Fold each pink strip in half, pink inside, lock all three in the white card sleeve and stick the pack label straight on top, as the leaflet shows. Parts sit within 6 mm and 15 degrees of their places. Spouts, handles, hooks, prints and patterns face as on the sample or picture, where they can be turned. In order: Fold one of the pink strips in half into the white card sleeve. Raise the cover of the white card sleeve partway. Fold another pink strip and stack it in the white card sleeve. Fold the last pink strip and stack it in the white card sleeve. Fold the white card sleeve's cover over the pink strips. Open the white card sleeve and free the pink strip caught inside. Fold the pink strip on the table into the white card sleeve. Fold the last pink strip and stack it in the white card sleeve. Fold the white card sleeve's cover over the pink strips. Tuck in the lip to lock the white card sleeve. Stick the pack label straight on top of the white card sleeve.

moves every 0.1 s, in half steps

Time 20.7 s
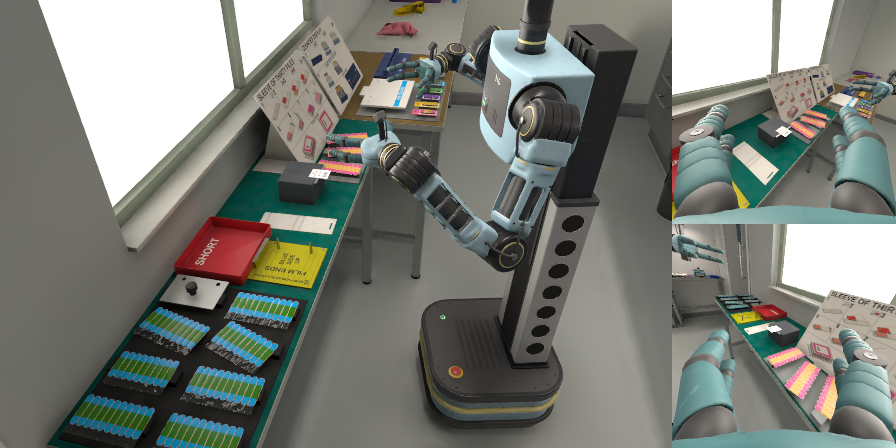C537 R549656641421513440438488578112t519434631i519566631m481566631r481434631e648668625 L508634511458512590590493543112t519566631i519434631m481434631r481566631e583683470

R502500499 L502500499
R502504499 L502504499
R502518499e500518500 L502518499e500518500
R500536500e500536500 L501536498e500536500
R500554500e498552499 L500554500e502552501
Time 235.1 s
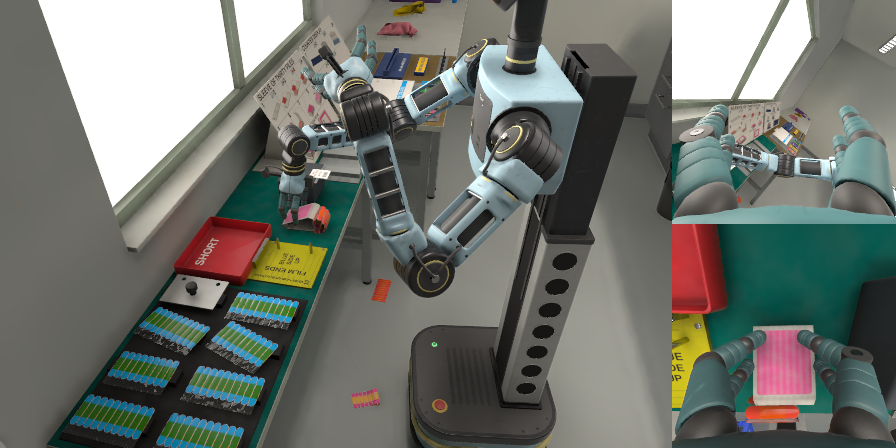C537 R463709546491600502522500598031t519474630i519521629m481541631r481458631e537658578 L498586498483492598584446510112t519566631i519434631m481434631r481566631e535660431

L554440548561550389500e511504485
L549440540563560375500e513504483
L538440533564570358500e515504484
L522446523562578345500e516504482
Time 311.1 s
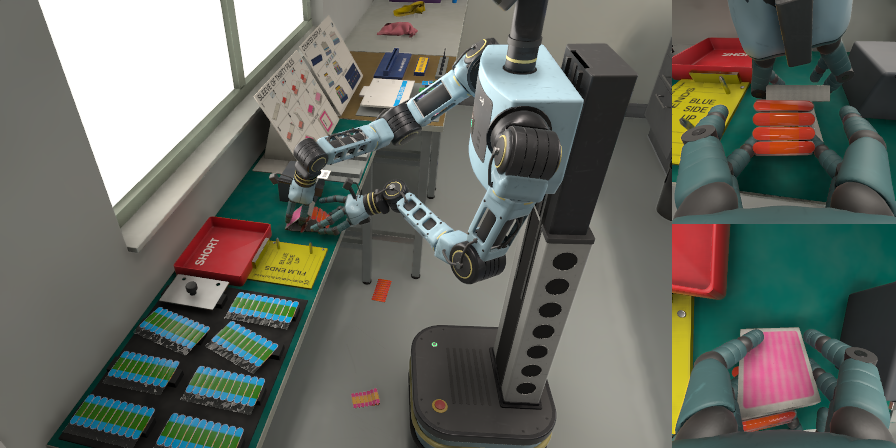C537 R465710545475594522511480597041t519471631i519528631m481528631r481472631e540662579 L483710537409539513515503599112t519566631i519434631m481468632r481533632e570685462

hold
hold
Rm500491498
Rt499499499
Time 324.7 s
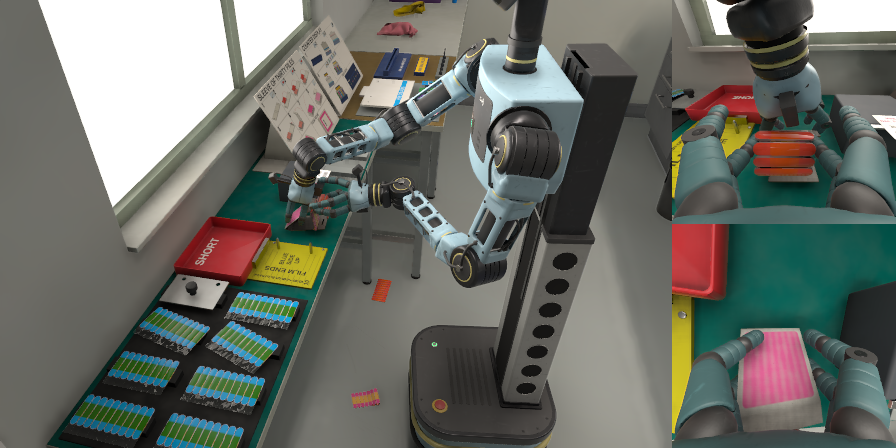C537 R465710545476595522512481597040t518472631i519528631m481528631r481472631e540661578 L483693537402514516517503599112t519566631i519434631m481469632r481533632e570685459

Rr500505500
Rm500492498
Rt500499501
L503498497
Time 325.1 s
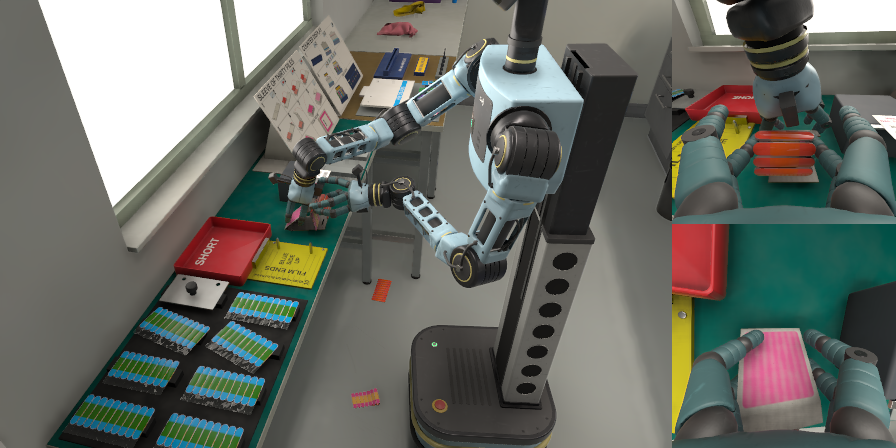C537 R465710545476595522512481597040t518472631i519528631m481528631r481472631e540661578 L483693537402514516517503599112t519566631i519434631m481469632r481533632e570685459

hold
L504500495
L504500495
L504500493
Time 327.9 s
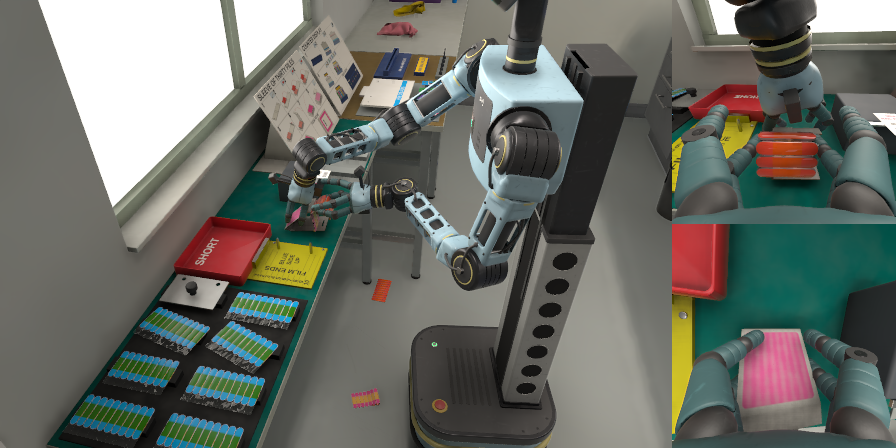C537 R465710545476594522512481597040t518472631i519528631m481528631r481472631e540661578 L484693536402514516517502599112t519566631i519434631m481471631r481537632e570686457

Rt500499500
hold
hold
hold
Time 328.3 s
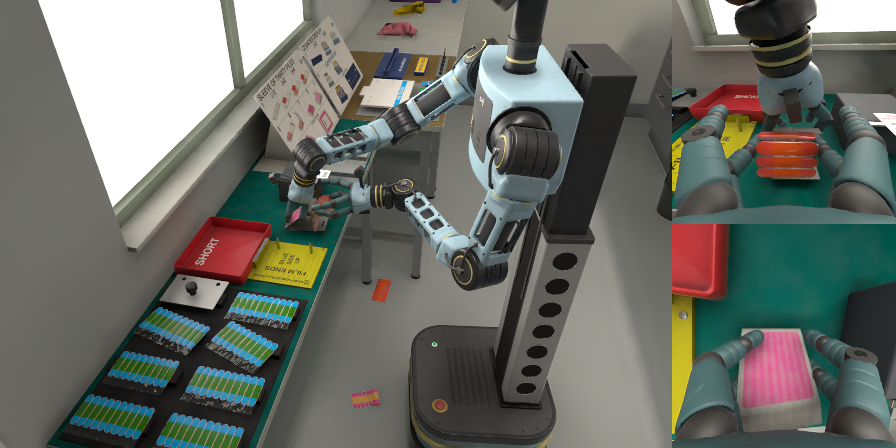C537 R465710545476595522512481597040t518472631i519528631m481528631r481472631e540661578 L484693536402514516517502599112t519566631i519434631m481471631r481537632e570686457

hold
hold
hold
Rt500499501
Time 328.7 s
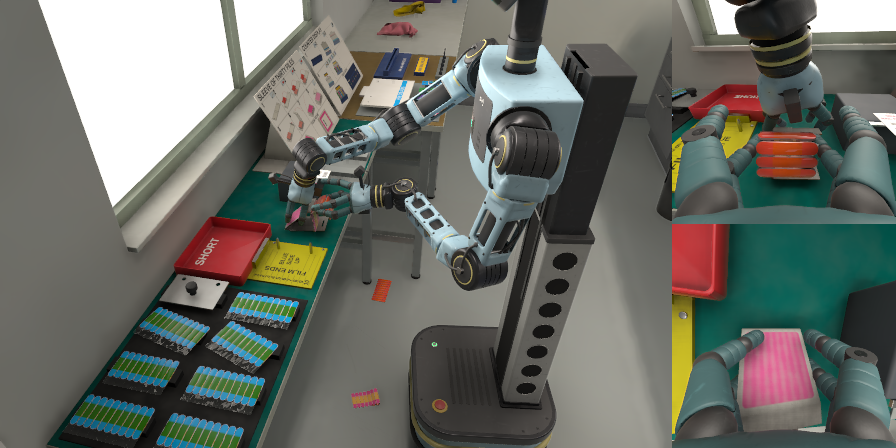C537 R465710545476595522512481597040t518472631i519528631m481528631r481472631e540661578 L484693536402514516517502599112t519566631i519434631m481471631r481537632e570686457

hold
Rr500507500
hold
hold
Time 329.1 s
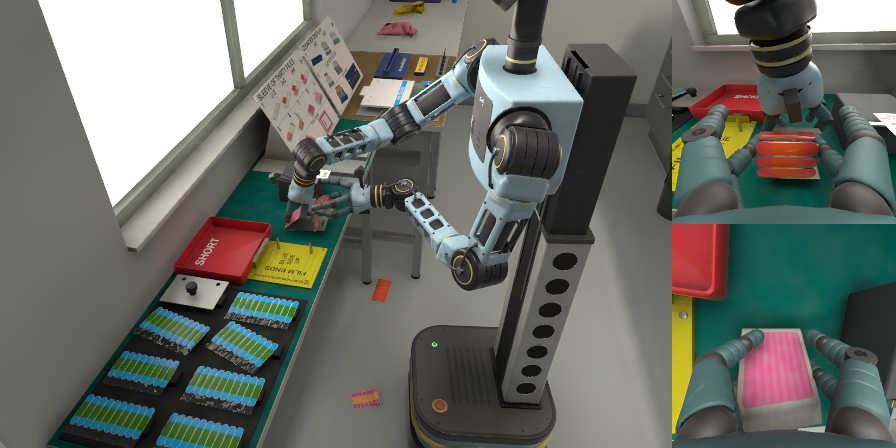C537 R465710545476594522512481597040t519472631i519528631m481528631r481472631e540661578 L484693536402514516517502599112t519566631i519434631m481471631r481537632e570686457

hold
Rt500499500
hold
hold
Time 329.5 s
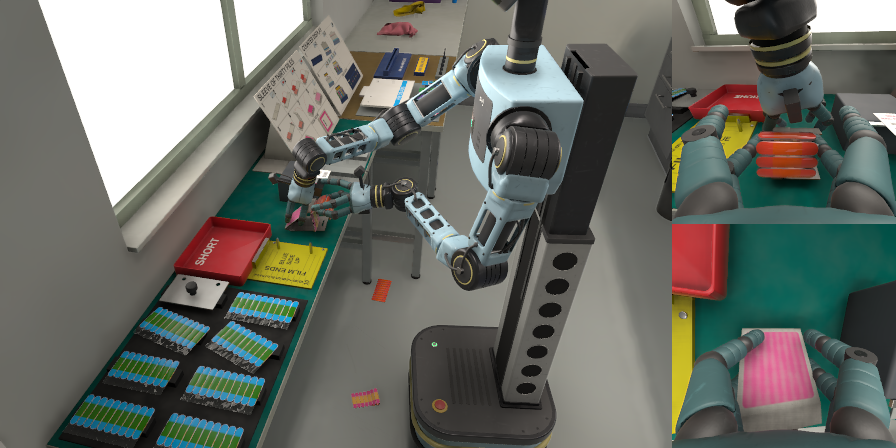C537 R465710545476595522512481597040t519472631i519528631m481528631r481472631e540661578 L484693536402514516517502599112t519566631i519434631m481471631r481537632e570686457

Rm500492499r500508499
hold
hold
hold
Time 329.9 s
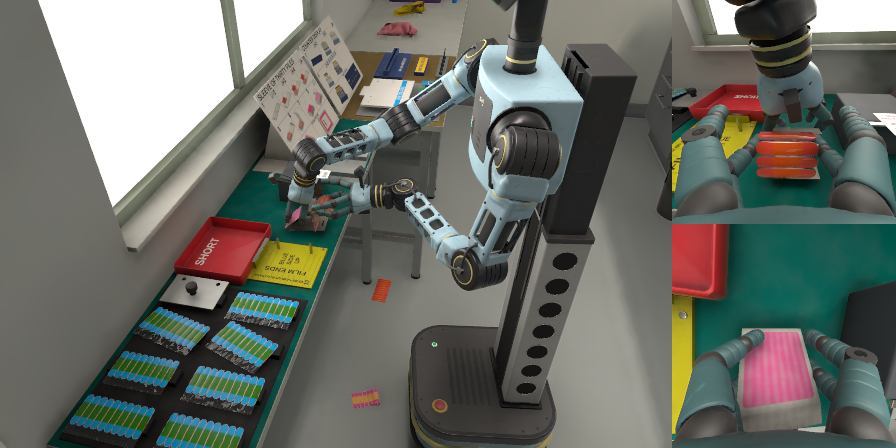C537 R465710545476595522512480597040t519472631i519528631m481528631r481472631e540661578 L484693536402514516517502599112t519566631i519434631m481471631r481537632e570686457

hold
hold
hold
hold
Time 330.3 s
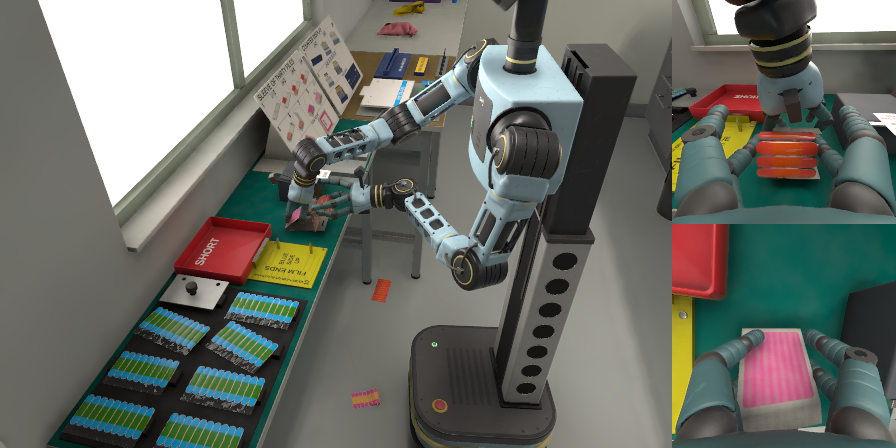C537 R465710545476595522512480597040t519472631i519528631m481528631r481472631e540661578 L484693536402514516517502599112t519566631i519434631m481471631r481537632e570686457

hold
Rr500507500
hold
hold
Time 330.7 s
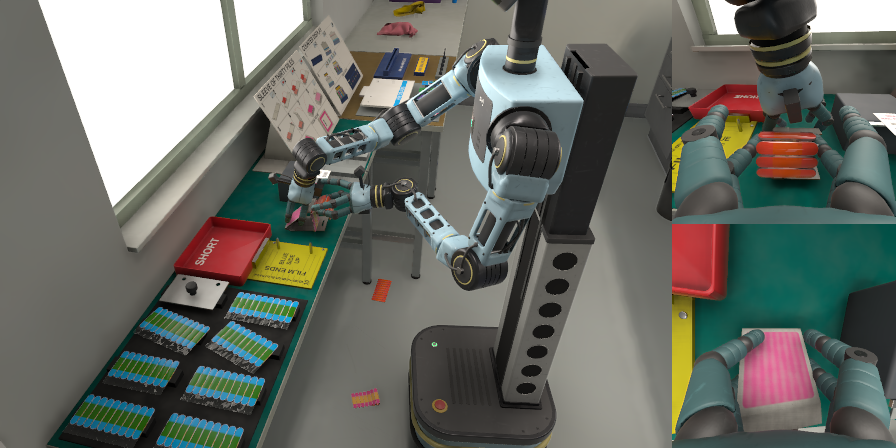C537 R465710545476595522512480597040t519472631i519528631m481528631r481472631e540661578 L484693536402514516517502599112t519566631i519434631m481471631r481537632e570686457

hold
hold
Rm500491498
hold
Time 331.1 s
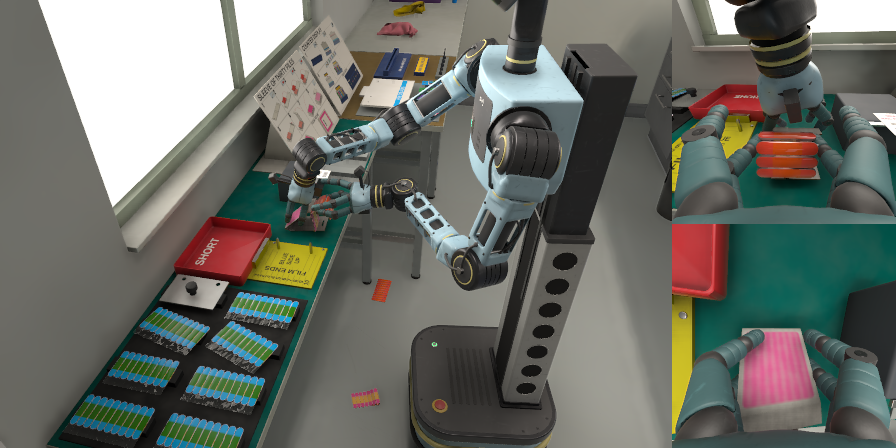C537 R465710545476595522512480597040t519472631i519528631m481528631r481472631e540661578 L484693536402514516517502599112t519566631i519434631m481471631r481537632e570686457

hold
Rr500507499
hold
Rt499498500
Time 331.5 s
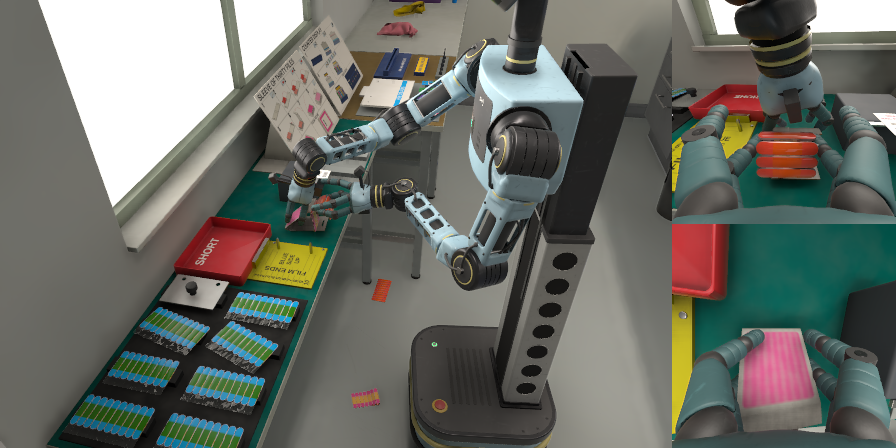C537 R465710545476595522512481597040t519472631i519528631m481528631r481472631e540661578 L484693536402514516517502599112t519566631i519434631m481471631r481537632e570686457

Rr500507499
hold
hold
hold
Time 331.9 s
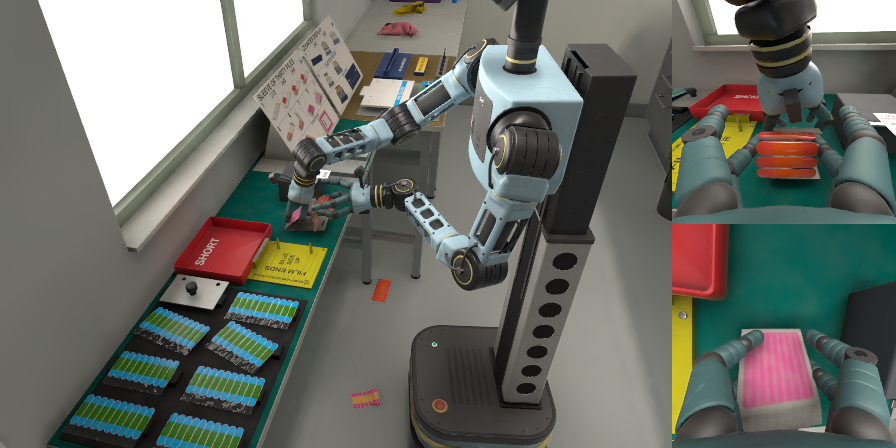C537 R465710545476594522512480597040t518472631i519528631m481528631r481472631e540661578 L484693536402514516517502599112t519566631i519434631m481472631r481537632e570686457

Rm500491499
hold
hold
Rt500499500
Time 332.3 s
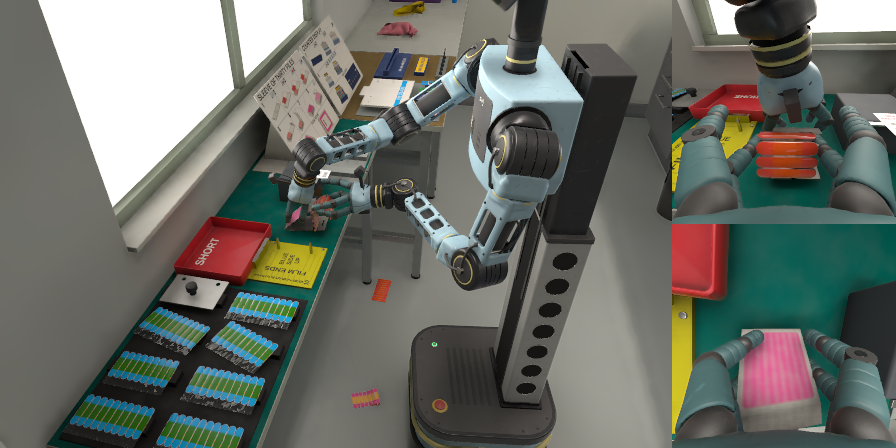C537 R465710545476594522512480597040t518472631i519528631m481528631r481472631e540661578 L484693536402514516517502599112t519566631i519434631m481472631r481537632e570686457

hold
Rr500506500
hold
hold
